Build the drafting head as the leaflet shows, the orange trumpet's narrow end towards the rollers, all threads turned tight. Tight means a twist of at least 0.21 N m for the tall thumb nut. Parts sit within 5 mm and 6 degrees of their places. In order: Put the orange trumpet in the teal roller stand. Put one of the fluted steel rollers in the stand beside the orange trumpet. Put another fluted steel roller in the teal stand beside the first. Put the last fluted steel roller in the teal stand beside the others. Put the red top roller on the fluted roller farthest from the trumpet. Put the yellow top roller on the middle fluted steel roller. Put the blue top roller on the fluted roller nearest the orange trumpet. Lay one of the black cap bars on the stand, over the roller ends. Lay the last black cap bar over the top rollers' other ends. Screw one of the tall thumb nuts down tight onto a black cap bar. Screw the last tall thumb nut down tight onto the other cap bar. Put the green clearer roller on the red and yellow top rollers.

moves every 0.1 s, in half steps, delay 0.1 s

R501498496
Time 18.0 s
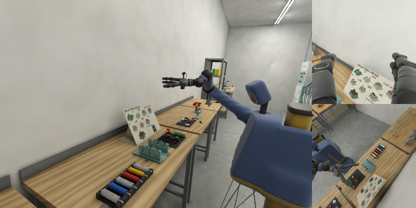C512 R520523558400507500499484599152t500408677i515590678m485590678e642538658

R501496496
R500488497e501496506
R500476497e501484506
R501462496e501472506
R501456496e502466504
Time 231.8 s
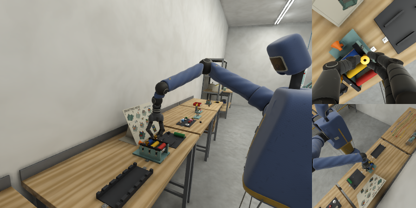C512 R505617520500600500598500520015t500481676i515518677m485519678e598489563

R501498496500596500500e497520508
R501498496500592500500
R501498496500596500500e498524510
R502498497500602500500
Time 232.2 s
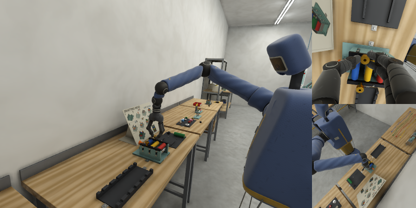C512 R505617521500600500588500452015t500480676i515518677m485519678e599493566

R502498497500602500500
R502498497500602500500e497536515
R502498497500602500500
R501498496500602500500
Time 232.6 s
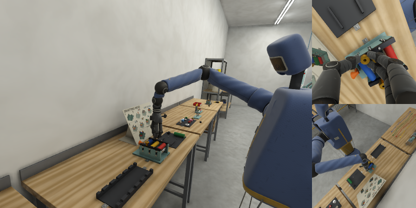C512 R506617521500600500533500406015t500481676i515517677m485519678e599500570

R501498496500580500500
R501498496501540498500
hold
hold
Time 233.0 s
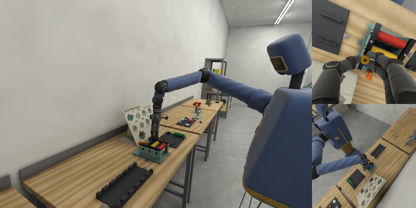C512 R506617521500600500480500402015t500480676i515517677m485518678e599505572

hold
R499498494t500512495i500492497m500491497e499490494
R499498494500496500500t500500499i500499500m500499500e498478489
R499498494502484501500t500499500i500502500m500501500e499466484
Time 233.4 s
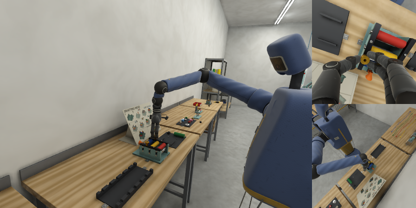C512 R506617521501600500480500402015t500480676i515517677m485518678e599504571

R499498494500470500500t500498500i500503500m500503500
R500498497500456500500t500498500i500504500m500504500e500480490
R500500497500450500500t500496500i500507500m500507500
R500498497500466500500t500495500
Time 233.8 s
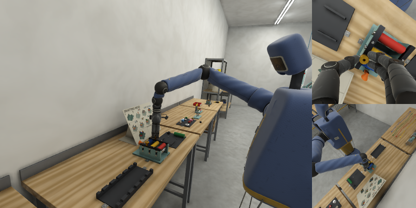C512 R506617521500600500505500400022t500476676i515520678m485522678e598497568

Rt500497500i500505500
hold
hold
R501496498t500503500i500497500m500496500
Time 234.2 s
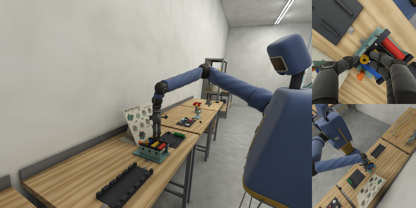C512 R506617520501600500515500401031t500472676i515526678m485526678e598496567

Rt500504500i500496500m500495500
R501496498500502500500
Rt500504500i500496500m500495500
R501498498500504500500t500504500i500496500m500495500
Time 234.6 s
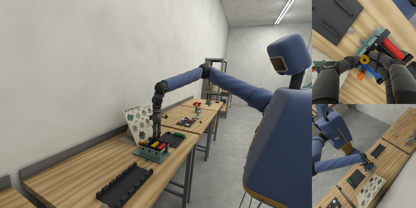C512 R506617521501600500514500401023t500476676i515522678m485521678e599496568

Rt500504500i500496500m500495500
R500498497502504501500t500499500i500496500m500499500
R500498497502508501500t500504498i500497499m500496498
R500498497500512500500t500514494i500490496m500488495
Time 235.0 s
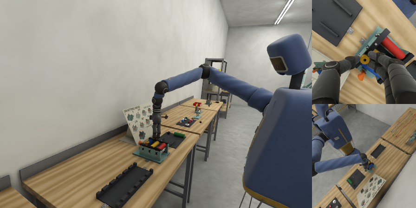C512 R506617521500600500511500401020t500477677i515520678m485520679e599497568

R501498498500518500500t500520492i500487495m500484494
R501498498500524500500i500487495
R502496497500530500500t500519492i500486495m500484494
R501496496500532500500t500521491i500484494m500482493e498508503
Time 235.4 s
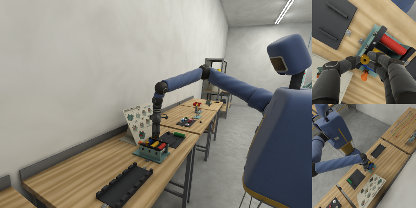C512 R506617521500600500497500400016t500480675i515518677m485518678e599498569

R501498496500534500500t500523489i500483493m500480492e496494495
R502496497502534501500t500525489i500482493m500480492e496480488
R502496497502534501500
R502496497500526500500
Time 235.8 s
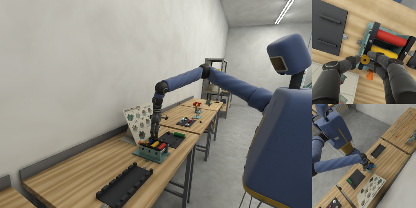C512 R506617521500600500474500403014t500480675i515518677m485517677e599496568

R501498496500518500500
R501498496500514500500e496506499
R501496496500512500500
R501496496500512500500
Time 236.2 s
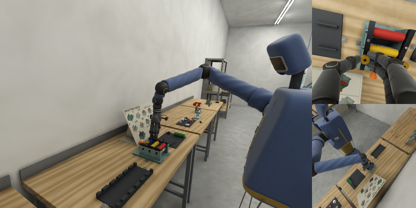C512 R506617521500600500462500407014t500480676i515517677m485517677e599497568

R501498496500512500500
R501498496500514500500
R501496496500514500500
R500496497500512500500
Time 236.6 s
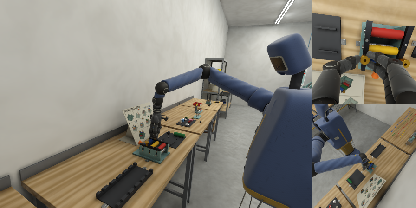C512 R507617521500600500455500411014t500480676i515516677m485518678e599497569

R500498497500512500500
R500496497500512500500
R500496497500514500500
R500498497500522500500t500525488i500486494m500478491
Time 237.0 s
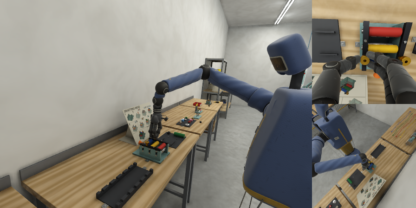C512 R507617521500600499448499414014t500480676i515515677m485519678e599498569

R500496497501530498500e496506499
R498496499501534498500e494490491
R497496498502532501500e496476485
R498496499502526501500
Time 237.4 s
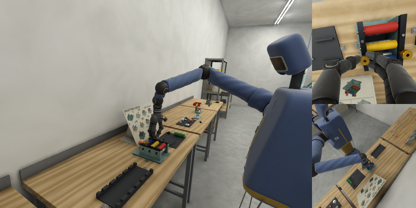C512 R507617520500600500432500426013t500481676i515513676m485520678e599498569

R501498498500496500500i500489495m500476490e498510503
hold
hold
hold
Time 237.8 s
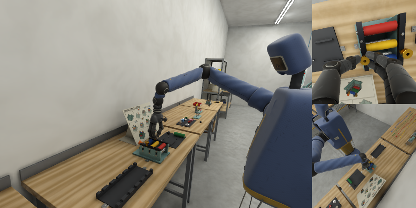C512 R507617520500600499432500426013t500481675i515514676m485520678e599497569

hold
R500496497t500520491i500491496m500480492
Rt500508497i500496498m500492497
R500494497t500499500i500501500m500501500
Rt500498500i500502500m500502500
R500492497t500497500i500503500m500503500
R500490497t500497500i500504500m500503500
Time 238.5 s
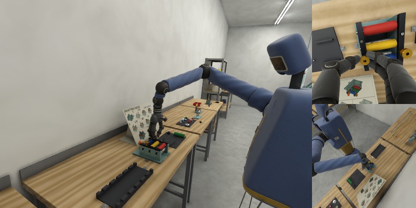C512 R507617520500600500432500427018t500478676i515516677m485522678e599497569

R503474500t500488500i500515500m500511499
R508458506500502500500t500480501i500525501m500518500
R526446526501510498500t500474501i500531501m500524500e533466509
R549450549504518498500t500473500i500530500m500526500e551444507
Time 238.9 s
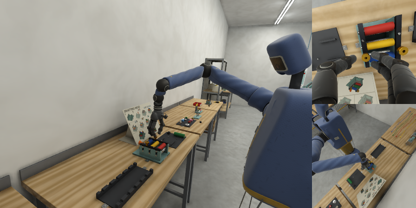C512 R508611522500600500431500428048t500464677i515533678m485535678e601494569

R567468572507532497500t500472500i500527500m500527500e564454521
R579490585510546497500i500520500m500521500e568482536
R583506590511558498500e565502543
R583510590514564498500e562482527
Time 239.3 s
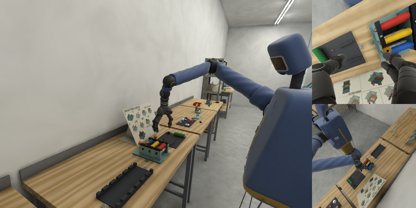C512 R522606538502600505414504448108t500433677i515565678m485564679e614485574

R583508588516568499500e558478519
R584504586517570500500e560492525
R584506589518572503500e563510535
R585506592519572504500e563514535
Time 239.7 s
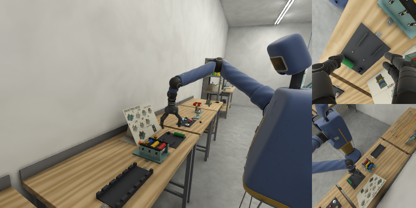C512 R539608557505599513400506496113t500432677i515567678m485567679e628483580

R583510590518566505500e562516534
R581514586518562505500e560514530
R570532574515552506500e541500514
R556550556514542505500e522506511
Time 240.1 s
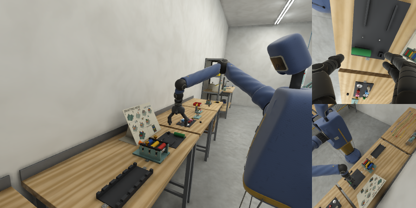C512 R556611577509597521409499542113t500432677i515567678m485567679e643485587

R533556533512528504500e502522511
R514554512508518503500e489534512
R502532501
R500510497
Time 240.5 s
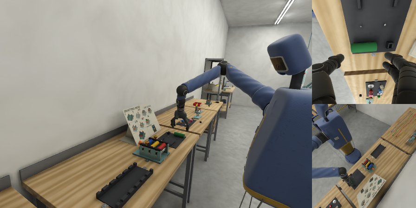C512 R562623584511596525419494559113t500432677i515567678m485567679e644488589

hold
hold
hold
hold
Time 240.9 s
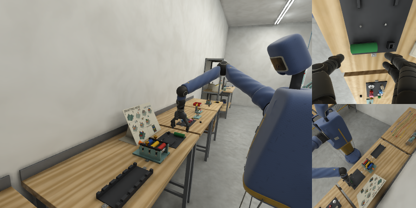C512 R562623584510596526419493558113t500432677i515567678m485567679e644488589

R503512500
R504526501
R505538503
R505540503
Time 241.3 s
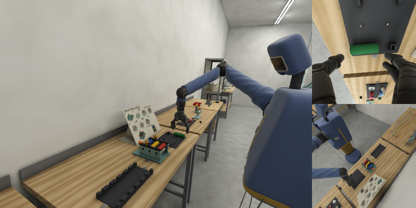C512 R562628585511596525419493558113t500432677i515567678m485567679e643492590

R505536503e491524509
R504526501
R503512500
hold
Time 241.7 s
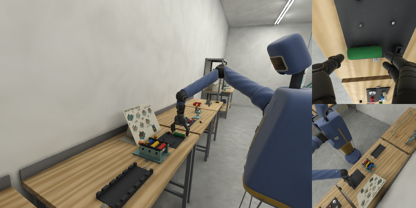C512 R563635585511596525419493558113t500432677i515567678m485567679e642494591

hold
hold
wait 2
Rt500512500i500492500m500493500
Rt500515500i500488500m500489500
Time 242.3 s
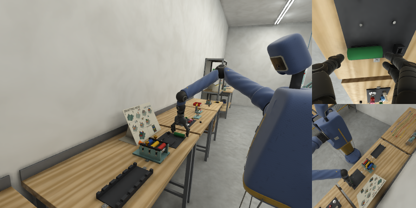C512 R563635586510596525419493558113t500432677i515567678m485567679e642495592

Ri500488500m500489500
Rt500505500i500488500m500489500
Rt500493500i500498500m500500499
Rt500499500i500495500m500498500
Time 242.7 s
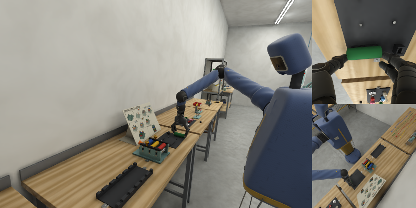C512 R563635586510596525419493558091t500442677i515557678m485554678e642495592

Rt500508500i500492500m500495500
R500498497t500516499i500485499m500488499
Rt500516499i500484499m500488499
Rt500515499i500482499m500490499
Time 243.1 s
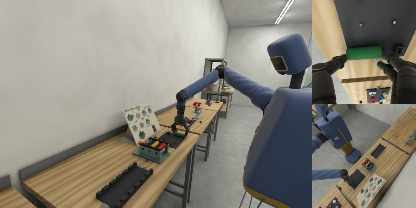C512 R563635586510596525419493558086t500443677i515556678m485548678e642495592

Rt500516499i500480499m500493500
hold
Rm500497500
R501486496t500514499i500481499m500499500
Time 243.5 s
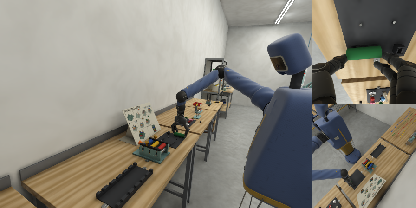C512 R563635586510596526419493558081t500444677i515556678m485539677e642495592

R500466497t500513499i500482499m500501500
R500440497500494500500t500512499
R500416497499486502500i500483499m500502500e537458492
R495394489499476504500t500511499e549442486
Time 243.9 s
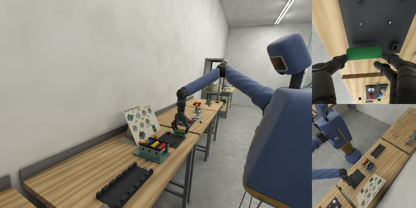C512 R563627586509596526417493556081t500444677i515556678m485540677e645492591

R488380475499466504500e553440484
R471396450500456507500i500482499e537450482
R452432419500450507500e504464481
R435466398503446507500e472478480
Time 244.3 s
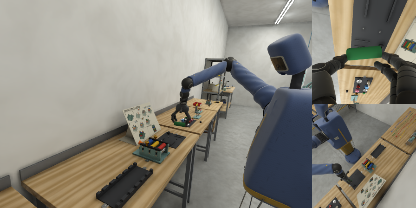C512 R559605579498596526406489532082t500444677i515556678m485541677e654480588

R429488389505442506500e457488482
R430496384509440509500e452490481
R433498384510438510500e451492480
R433498384514438512500e445494478
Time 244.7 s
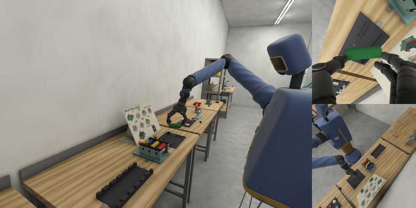C512 R545603556482595527402484491082t500444677i515556678m485541677e646475582

R431498386516440512500e438494473
R430498387517442510500e428496466
R429500386520444509500e423496460
R429500386522448511500e416496453
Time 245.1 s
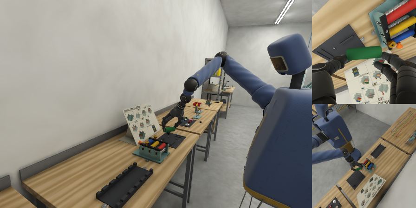C512 R528603530462589527419482444082t500444677i515556678m485541677e627471571

R431500386520452509500e413496443
R434504390519460508500e409502441
R438516400517468507500e408512440
R454530423514478505500e420524454
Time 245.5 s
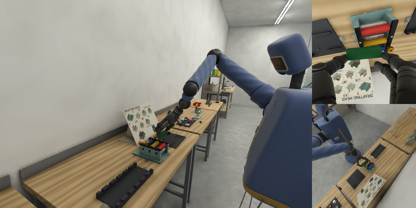C512 R516604510451583526438487423082t500444677i515556678m485541677e612469561

R473542454508486503500e443532477
R491536481e470530498
R499520494
hold
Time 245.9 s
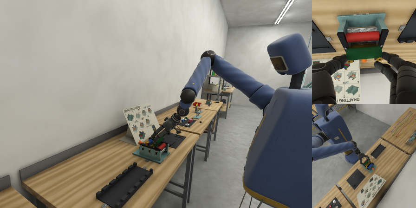C512 R511612502447581525445490417082t500444677i515556678m485541677e599474553

hold
hold
hold
R501500498
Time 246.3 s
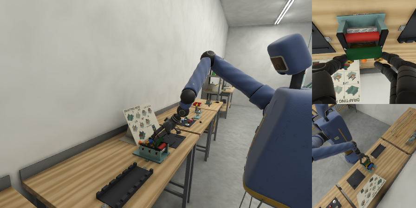C512 R511612501447581525445490417082t500444677i515556678m485541677e599474553

R501500498499500502500
R501502496
R501506496499502502500
R501508496
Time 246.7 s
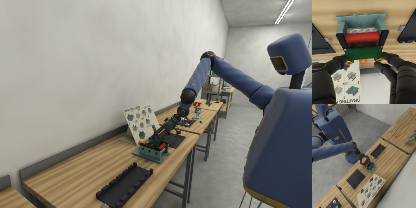C512 R511613501447581525445489417082t500444677i515556678m485541677e599475554

R500508497500500500500
R500506497
R501508498
R502508497
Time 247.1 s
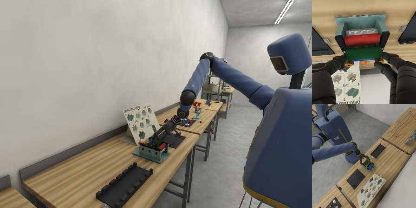C512 R510615501447581525444488418082t500444677i515556678m485541677e598477554

R501508496
R500506497
R500506497
R501506496t500513499i500481498
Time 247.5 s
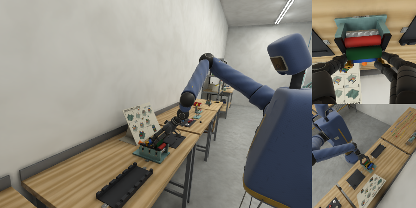C512 R511617502447581525444489418082t500444676i515556678m485541677e597478554

R501502496
R501498496i500483499
hold
Ri500482499
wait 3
R501496496t500507500i500491500
Rt500501500i500500501
R500494497t500498500i500501500m500502500
R500494497t500497500i500502500m500503500
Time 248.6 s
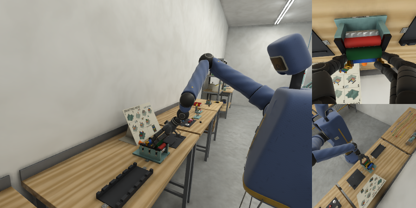C512 R511617501447581525445489418083t500443676i515558678m485541677e596479554

Rt500496500i500503499m500505500
R501492498t500492500i500508500m500513500
R501482498t500485500i500515500m500526501
R501468496t500488500i500512500m500524501
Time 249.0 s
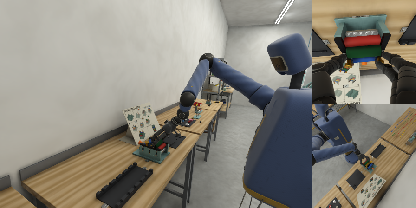C512 R511616502447581525444488418097t500437676i515563678m485549678e597478555

R501448496t500494500i500506500
R502432497500500497500i500500499e536460501
R503418495493500483500i500499500e551454507
R503412495485500470500e558458514
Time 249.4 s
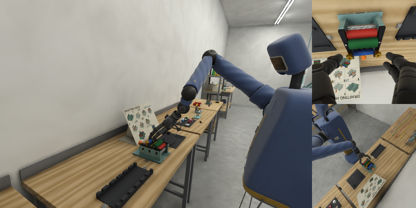C512 R511603501450583523444489418119t500429677i515571678m485569678e605469555

R505416493480498462500e550470516
R507428493479498463500m500501500e533480509
R507444490484500471500e519486504
R507460490489500480500e510492500
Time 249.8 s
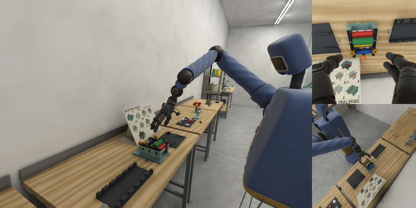C512 R513589500469594513443492418119t500428677i515571678m485570678e612464556

R506478492
hold
hold
hold
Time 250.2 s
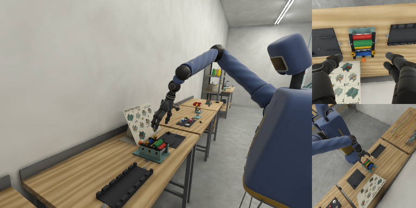C512 R514586499475596510442493419120t500428677i515571678m485570679e613462556

hold
hold
hold
hold
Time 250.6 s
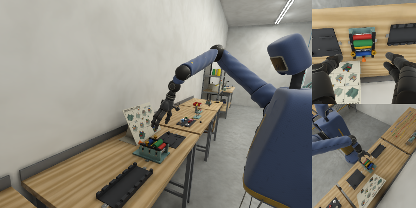C512 R514586499475596510442493419120t500428677i515571678m485570679e613462556

hold
R500498497
